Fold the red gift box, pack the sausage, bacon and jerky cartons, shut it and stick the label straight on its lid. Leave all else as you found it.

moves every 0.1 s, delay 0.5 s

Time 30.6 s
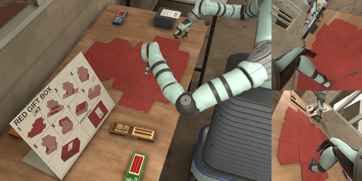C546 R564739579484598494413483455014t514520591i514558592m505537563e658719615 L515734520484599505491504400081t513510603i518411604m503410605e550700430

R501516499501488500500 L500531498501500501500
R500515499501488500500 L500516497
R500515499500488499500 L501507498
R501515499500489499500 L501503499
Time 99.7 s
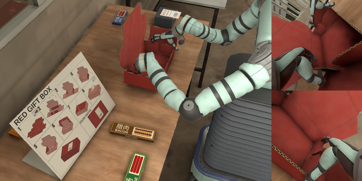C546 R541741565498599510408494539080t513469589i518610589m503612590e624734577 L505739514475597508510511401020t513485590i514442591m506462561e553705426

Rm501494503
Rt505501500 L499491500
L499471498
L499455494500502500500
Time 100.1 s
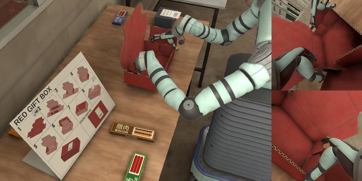C546 R541741565498599511408494539080t513469589i518610589m503611590e624734577 L505738514475596508510511401015t514480591i514442591m506463562e553704426

L498450490501506499500
L495457482501510499500
L492476468501514499500
Rt505502502 L490491457502517498500
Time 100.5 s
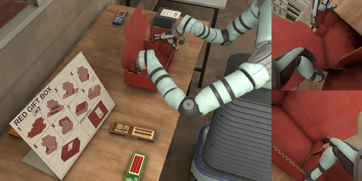C546 R541741565497599511408493539080t513469589i518610589m503610591e624734577 L505735514475597508510511401015t514480591i514442591m506463562e552703425

L489498452502518498500
Rm501496503 L488500451502518499500
L488500451502518499500
Rt505502502 L491500459502516499500
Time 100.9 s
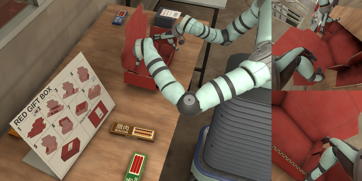C546 R541741565497599511408493539080t513468588i518610589m503610591e624734577 L503716507477596512499512401015t514480591i514442591m506463562e549692421

L495500478
L498500494499502499500
hold
hold
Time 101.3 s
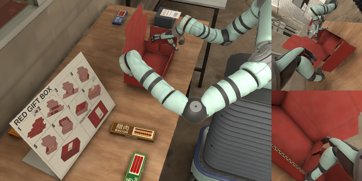C546 R541741564497599511408493539080t513469588i518610589m503610591e624734577 L498715487483596521473516405015t514480591i514442591m506463562e552690413

Li500499501
Lt500503505i499494507m499500507
Rm500497502 Lt500513512i500483513m498493525
Lt500523513i501475511m498469539
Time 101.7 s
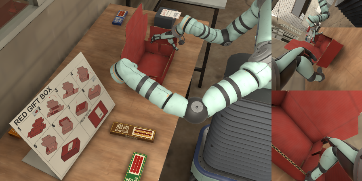C546 R541741564497599511408493539080t513469589i518610589m504610591e624734577 L497715478486596524463517409015t514480591i514442591m506463562e552689411

Lt501525508i503477505m498450534
Lt499519502i504488501m500461519
Rt504502501 Li503495500m501476503
Rm501497502 Lm501489500
Lm500493499
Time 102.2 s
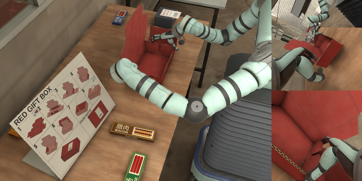C546 R541741564497599511408493539080t513469589i518610589m504610591e624734577 L497715478486596524463517409022t514483596i513434599m505463571e552689412

L499508501t499495501i500504501m500505500
L499529500t499489501i500509500m500511499
L499546499t500486501i500510500m500511500
L499551501i500507499m500505500
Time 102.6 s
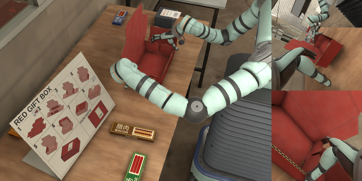C546 R541741564497599511408493539080t513469589i518610589m503610591e624734577 L497715478486596524463517409081t514509604i517412604m503417606e552689412

Rt505502503 L500551503t500496500i500501499m500505500
L501550504t500499500i501500500m500501500
L502543505t500490500i500506500m500504500
Rt505502502 L503528507501500500500t500499500i500501500m499500500
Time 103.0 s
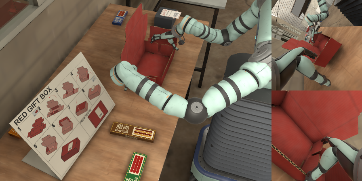C546 R541741564497599511408493539080t512468588i518610589m503610591e624734577 L496721478486596524463517409075t513505604i517418606m504418605e553692412

L503515509t500492500i500506500m500504500
L503505510501501500500t500504500i500499500m500501500
L504498512502501499500
Rt505502501 L504490514503500499500i500498500
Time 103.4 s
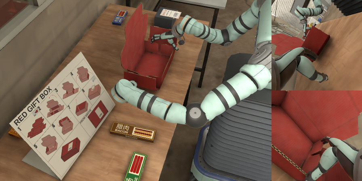C546 R541741564497599511408493539080t512469589i518610589m503611591e624734577 L496744478487596524463518409059t513496605i518424605m504425605e556703417

Rm501497501 L505485516503500499500
L506484518503501499500
L506486519503501499500
L506488520503501499500
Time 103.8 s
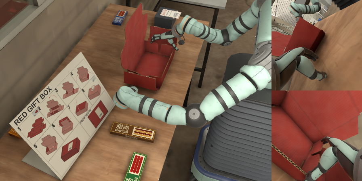C546 R541741564497599511408493539080t512469589i518610589m503611591e624734577 L498753482487596526463519409050t513490605i518429605m503427605e557707421

L507490521503501498500
Rm500497503 L507493522504501498500
L506492520504501499500m500499500
L504485513504501499500
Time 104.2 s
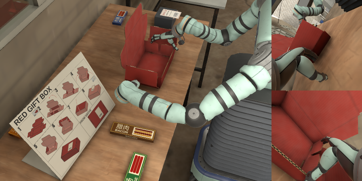C546 R541741564497599511408493539080t512469588i518610589m504611590e624734577 L500747489489595530462524411055t513495605i518427605m504427605e556707421

L503480509504501499500
Rm501496503 L504479512504501498500m500498500
L505483518505501498500
Rm501495503 L507493523505501498500
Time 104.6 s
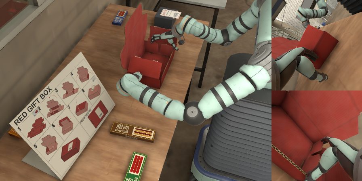C546 R541741564498599511408494539080t512469588i518610589m504611590e624734577 L503743497492593535462529412055t513495605i518427605m504428605e556708424

L508503525505501498500m500501500
L507512523i500498500m500501500
L505514517
Rm501494503 L503508508
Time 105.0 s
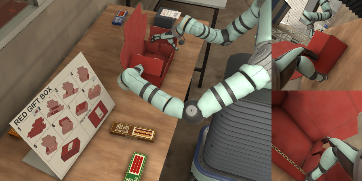C546 R541741564497599511408493539080t512469588i518610589m503612590e624734577 L505736503494591540461535415055t513495605i518428605m504427605e555707425

hold
Rt505503503
Rm500495503
hold
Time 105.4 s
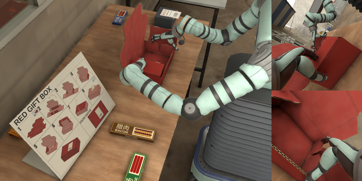C546 R541741564497599511408493539080t512469588i518610589m504612590e624734577 L509736513497589546461542418055t513495605i518427605m504427605e555710431

L501503503498500501500t500497500m500504500
L503511506495499502500t500492500m500505500
L505516507492498503500t500491500m500505500
L503518504489497504500t500497500i500504500m500501500
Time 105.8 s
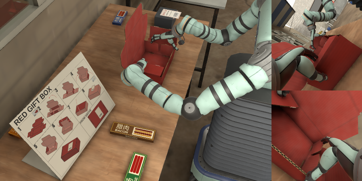C546 R541741564497599511408493539080t512469588i518610589m504611591e624734577 L509738515497588546461542418056t513495605i517426605m504427605e556711432

L500518501487497504500t500498500i500505500
L499515501487497504500t501496500i500507500m500503500
L499511501486497505500t501495500i500506500m500504500
L499507501486497505500t500495499i500505500m500504500
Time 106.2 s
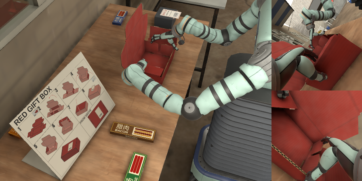C546 R541741564497599511408493539080t512469589i518610589m503610591e624734577 L510741515495590543461538416052t513492605i518426605m504429605e556711432

L499504501488497504500t500494499i500505500m500505500
L499502501492498503500t500493499i500506499m500505499
L499501501495499502500t500493499i500507499m500505499
Rm501496503 Lt501492499i500507499m500505499
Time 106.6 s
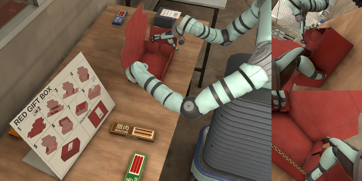C546 R541741564497599511408493539080t512469589i518610589m503610591e624734577 L510748516488596527463520409046t513489605i518430605m503431605e555711433

Lt501491498i500507499m500505499
Rt505503502 Lt500493499
Lt500496500i500504500m500503500
Rm501497502 Lt500498500i500502500m500502500
